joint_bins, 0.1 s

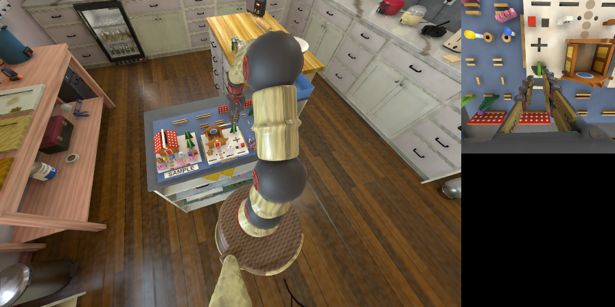R joints 29 8 31 93 1 48 -12, 509 -258 141, 1 1 -100, 30 95 1, 20. Torso joints 221. Base. Camera 29 148 836, 39 -31 -87, -62 -79 0

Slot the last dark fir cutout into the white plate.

130 130 126 125 128 131 112 44 128 128 128 128
